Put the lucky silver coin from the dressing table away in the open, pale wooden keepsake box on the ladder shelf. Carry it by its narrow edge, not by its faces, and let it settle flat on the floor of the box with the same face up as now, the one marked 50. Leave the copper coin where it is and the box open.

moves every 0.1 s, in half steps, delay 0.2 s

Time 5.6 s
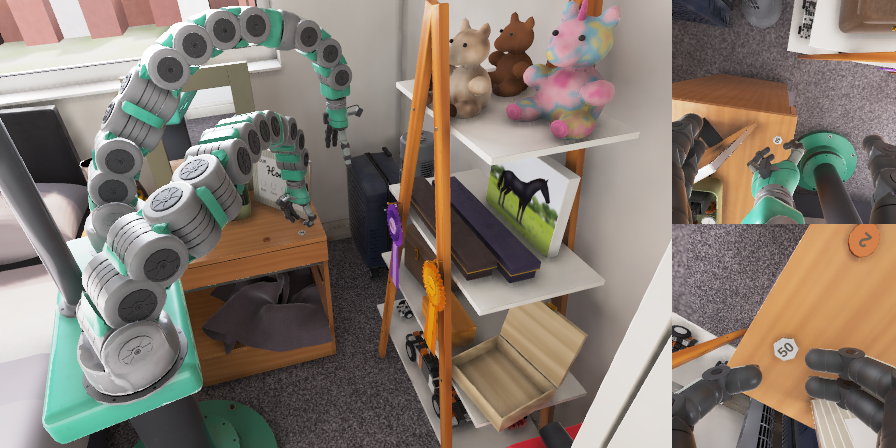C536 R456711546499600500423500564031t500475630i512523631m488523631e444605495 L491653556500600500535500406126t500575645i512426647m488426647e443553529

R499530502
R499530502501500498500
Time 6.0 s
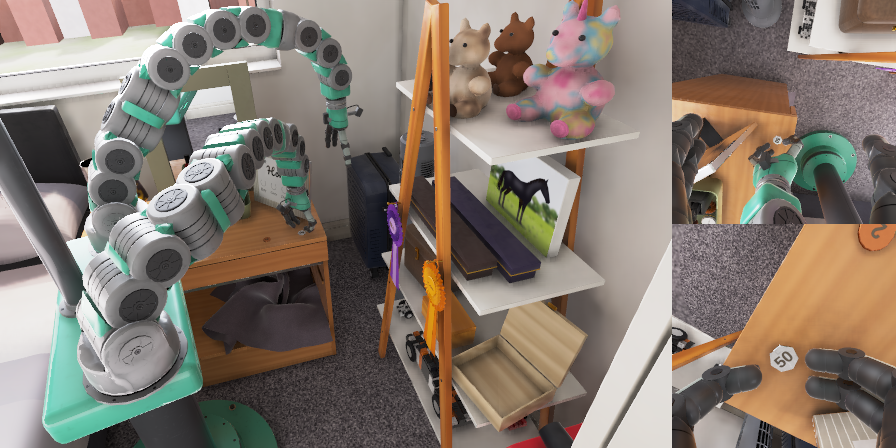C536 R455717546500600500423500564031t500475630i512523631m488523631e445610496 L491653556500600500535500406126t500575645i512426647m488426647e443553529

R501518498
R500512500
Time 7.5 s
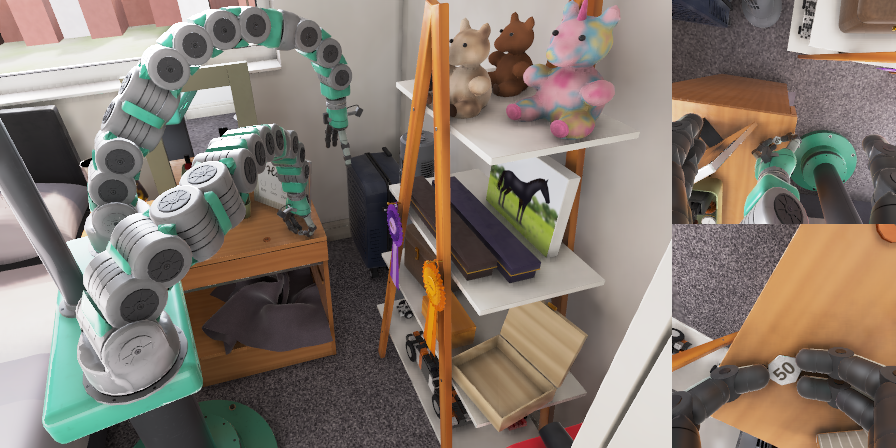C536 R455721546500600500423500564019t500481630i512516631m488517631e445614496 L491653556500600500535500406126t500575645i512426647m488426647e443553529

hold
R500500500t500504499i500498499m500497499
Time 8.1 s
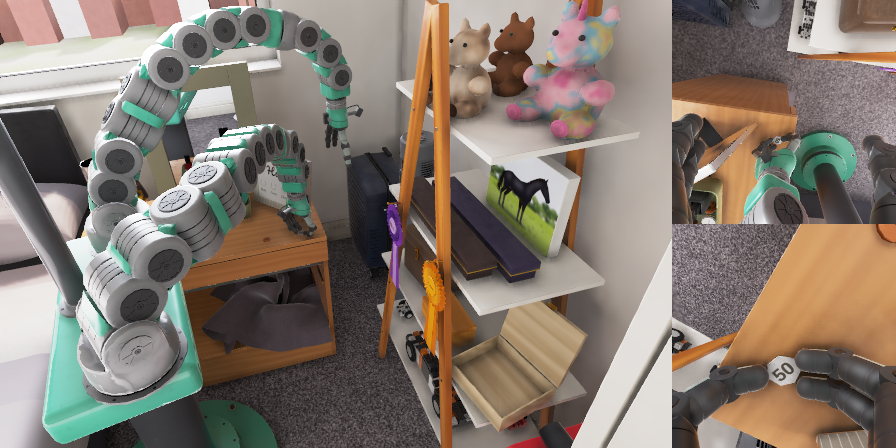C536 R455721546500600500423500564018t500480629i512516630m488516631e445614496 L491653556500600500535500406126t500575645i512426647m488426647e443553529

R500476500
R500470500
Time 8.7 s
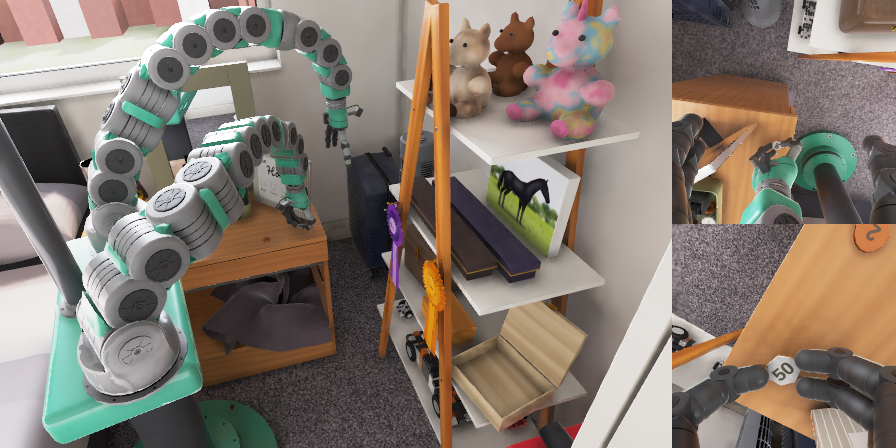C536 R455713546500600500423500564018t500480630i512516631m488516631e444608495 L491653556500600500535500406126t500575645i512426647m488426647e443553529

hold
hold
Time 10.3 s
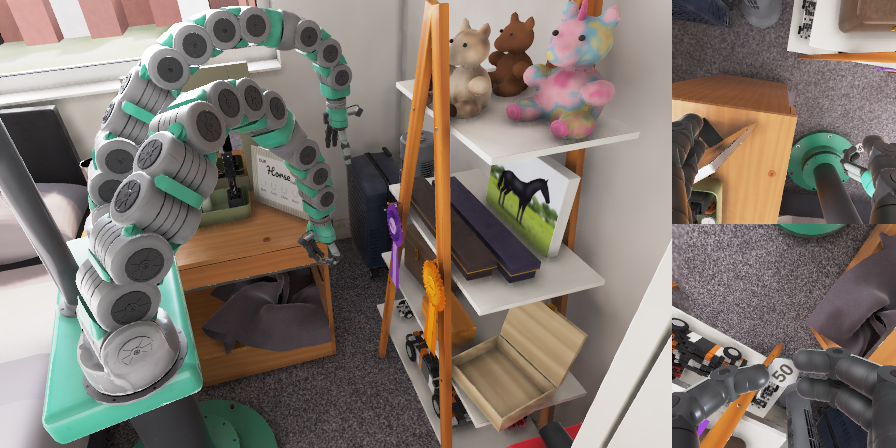C536 R477712494499600501424499565018t500480630i512515630m488516631e452587475 L491653556500600500535500406126t500575645i512426647m488426647e443553529

R548510401
R548512401
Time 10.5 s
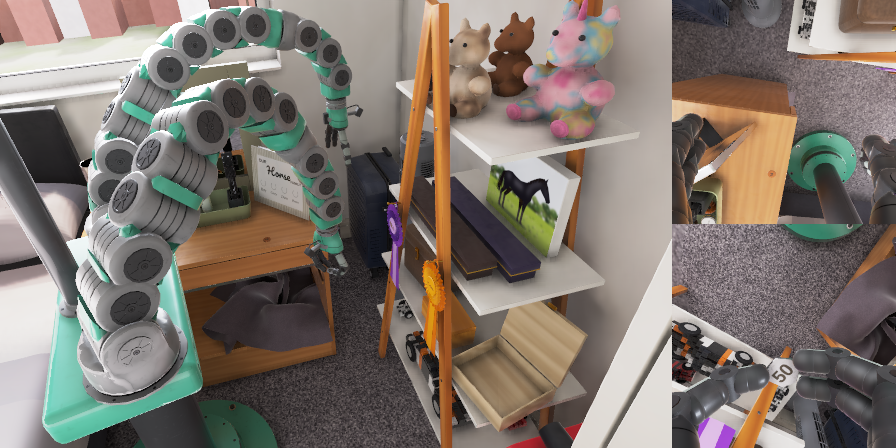C536 R483713483500600501424499565017t500481630i512514630m488516631e458586469 L491653556500600500535500406126t500575645i512426647m488426647e443553529

R549512404
R553510406
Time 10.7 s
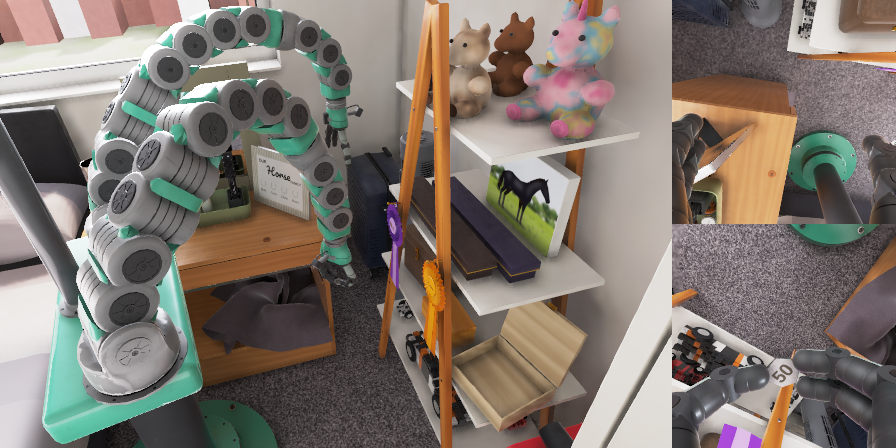C536 R488714472500600501424499565017t500481630i512514630m488516631e465585462 L491653556500600500535500406126t500575645i512426647m488426647e443553529

R555510405498502499500i500500501m500496498
R554512404500502500500
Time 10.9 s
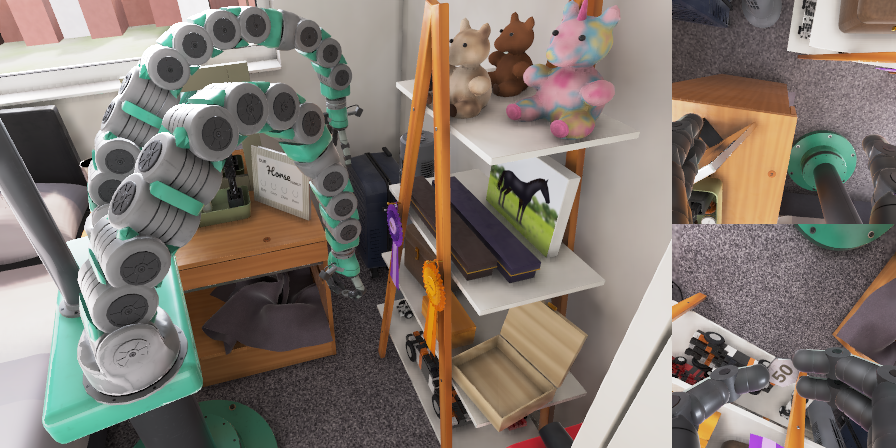C536 R493715462500600501424499565017t500481630i512514630m488516631e473585455 L491653556500600500535500406126t500575645i512426647m488426647e443553529

R555514405503502499500
R557512406503502499500t500504498i500498499m500495498
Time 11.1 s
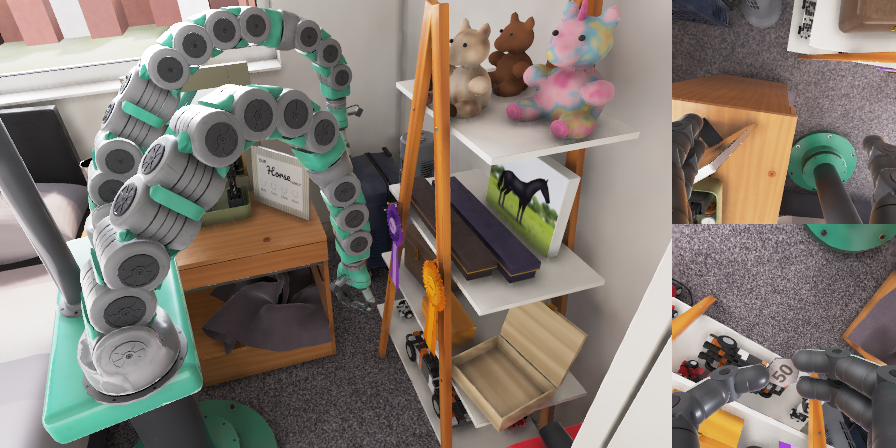C536 R499716452500600501424499565017t500481630i512514630m488516631e480586446 L491653556500600500535500406126t500575645i512426647m488426647e443553529

R560512409504502497500
R562514410505502498500
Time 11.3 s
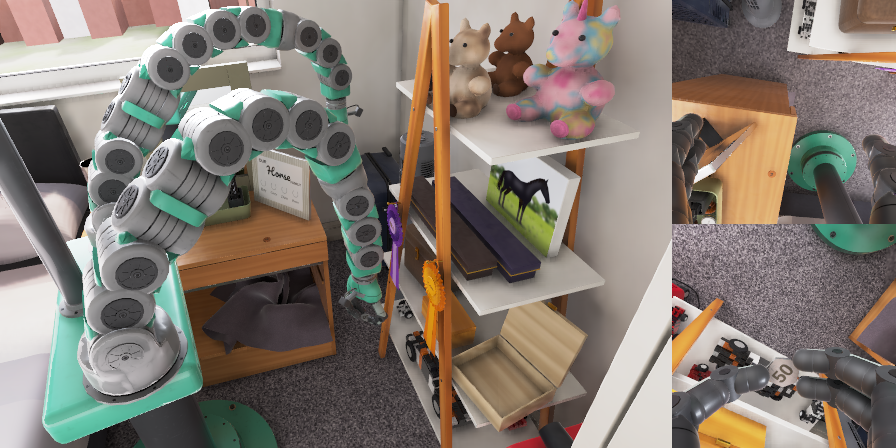C536 R506718441499600503425498566017t500481630i512514631m488517631e488587436 L491653556500600500535500406126t500575645i512426647m488426647e443553529

R564514411507500499500
R567514413509500500500
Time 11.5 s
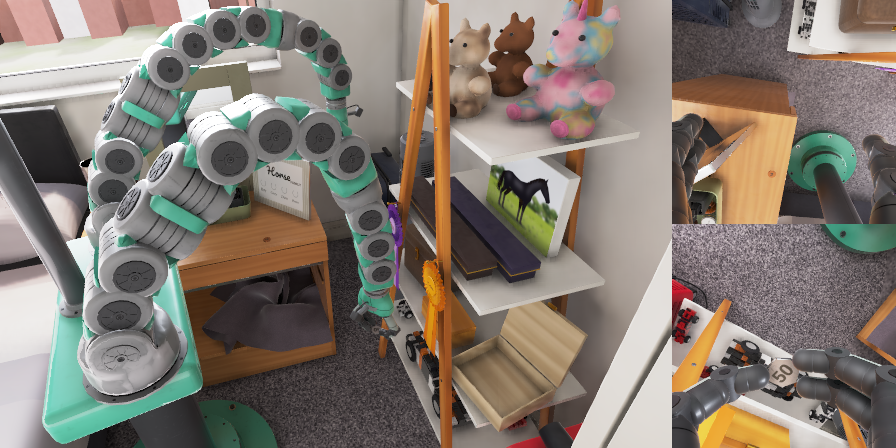C536 R512719432500600505425497566017t500481630i512514631m488516631e494588425 L491653556500600500535500406126t500575645i512426647m488426647e443553529

R572514417512500499500e549522390
R576512421512498499500e544524392
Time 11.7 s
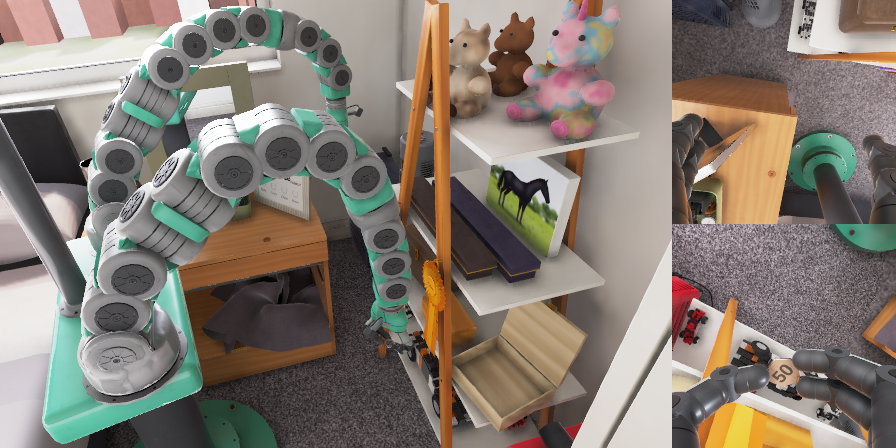C536 R519720422499600508425494566017t500481630i512514631m488517631e501590413 L491653556500600500535500406126t500575645i512426647m488426647e443553529

R580512428513496500500e542530391
R586516433516492499500e538540399
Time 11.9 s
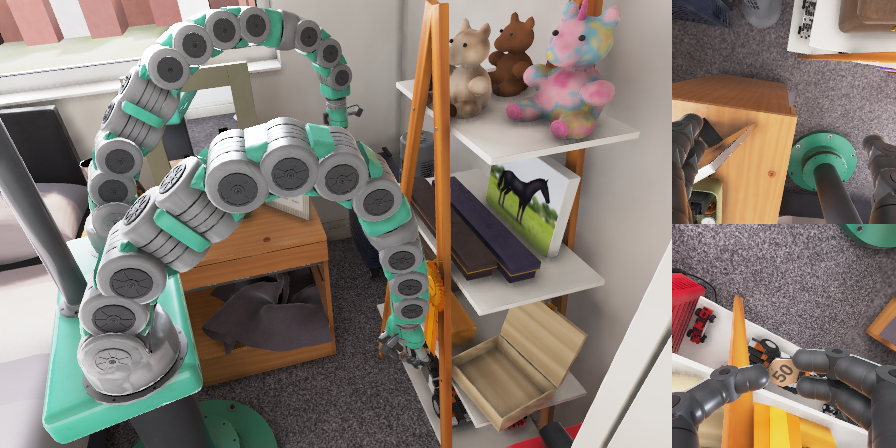C536 R528722413499599513425491566017t500481630i512514631m488517631e507592401 L491653556500600500535500406126t500575645i512426647m488426647e443553529

R592514443517488497500
R601514453515484496500
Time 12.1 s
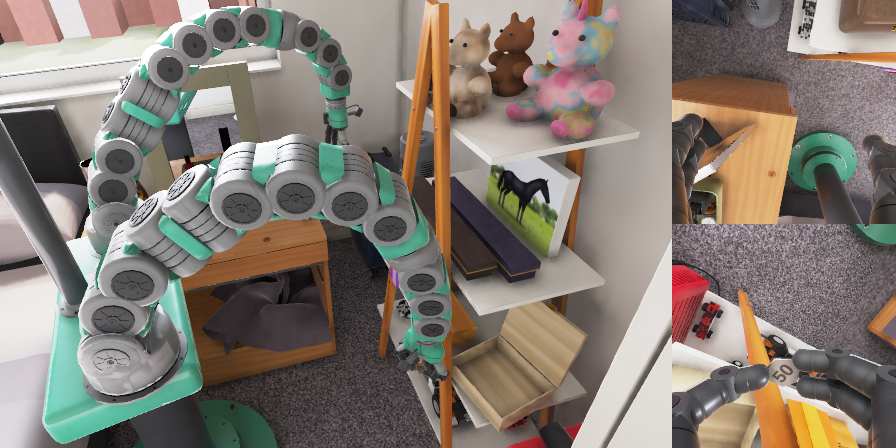C536 R537723406498598518424487563018t500481630i512514631m488517631e512596389 L491653556500600500535500406126t500575645i512426647m488426647e443553529

R602516470513480495500
R605512486512478493500e549558491
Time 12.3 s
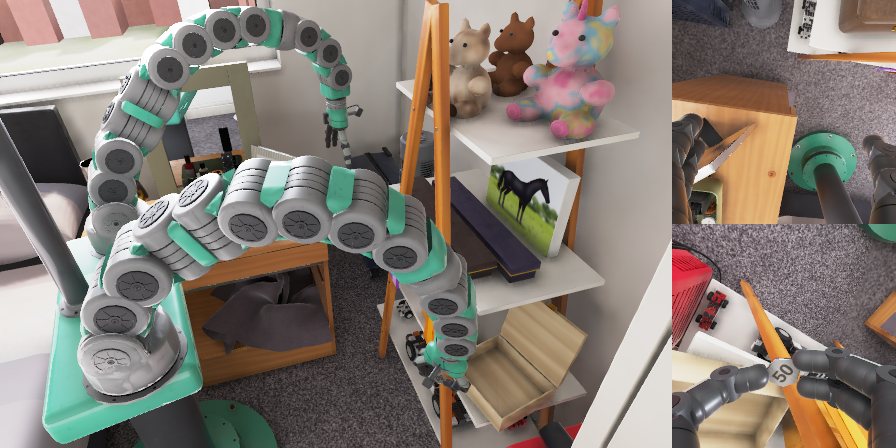C536 R547725400497597524421484558018t500481630i512514631m488517631e516601379 L491653556500600500535500406126t500575645i512426647m488426647e443553529

R601510507510478494500e553556501
R593510523507480495500e547560505
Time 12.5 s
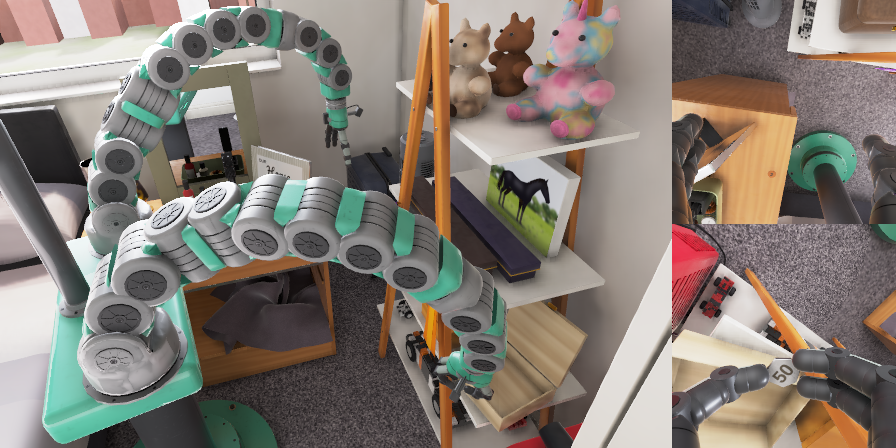C536 R558726397496596529416481551018t500481630i512514631m488517631e520608376 L491653556500600500535500406126t500575645i512426647m488426647e443553529

R587506536505484494500e534560508 L500500500
R574506540504490493500e525560512
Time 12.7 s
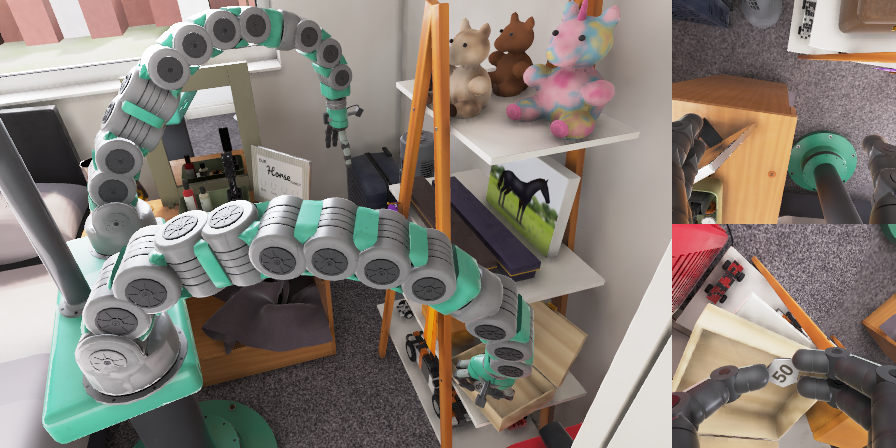C536 R569727398495595531412481543017t500481630i512514631m488517631e527614375 L491653556500600500535500406126t500575645i512426647m488426647e443553529

R555506538503494495500 L500500500
R541504531
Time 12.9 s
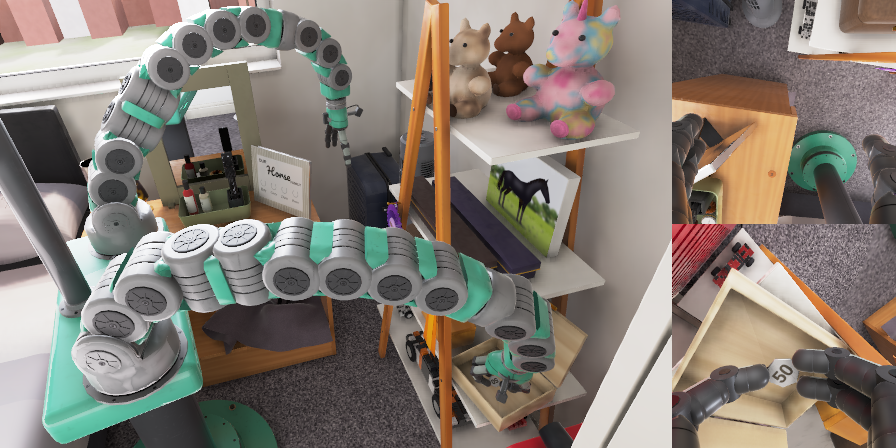C536 R577728401494595532409481538017t500481630i512514630m488517631e531621376 L491653556500600500535500406126t500575645i512426647m488426647e443553529

R525504521
hold
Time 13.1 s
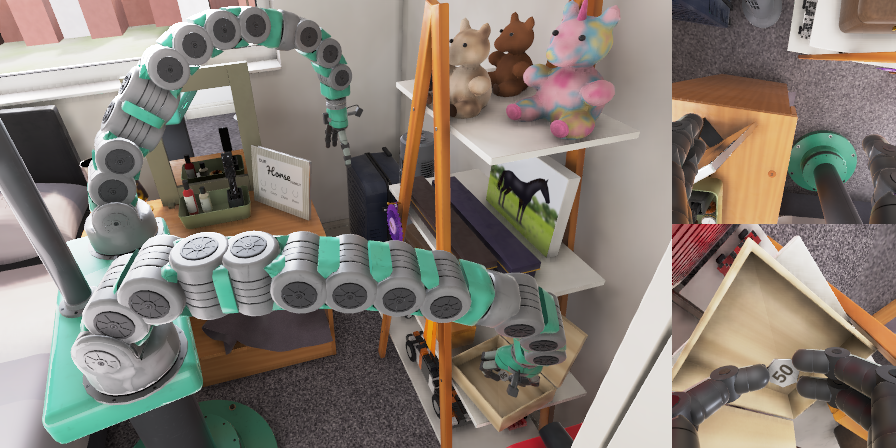C536 R583728405494595532408482536017t500481630i512514630m488517631e533628378 L491653556500600500535500406126t500575645i512426647m488426647e443553529

hold
R499500502 L500500500
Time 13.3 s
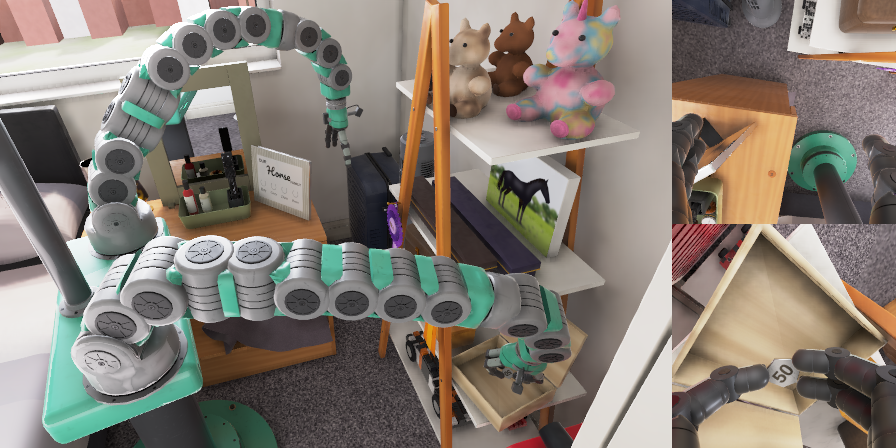C536 R585728406494595532408482536017t500481630i512514630m488517631e534632379 L491653556500600500534500406126t500575645i512426647m488426647e443553529

hold
hold
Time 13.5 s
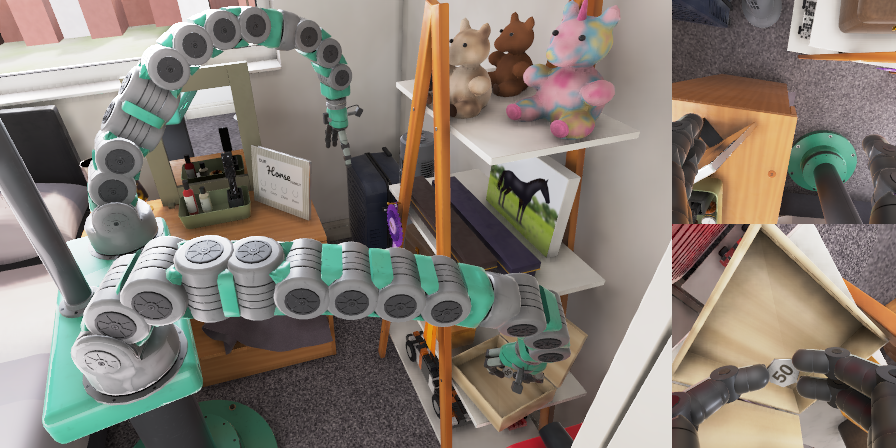C536 R585728406495594532408483536018t500480630i512514630m488517631e534632379 L491653556500600500534500406126t500575645i512426647m488426647e443553529

R500512504
R498522508502504501500
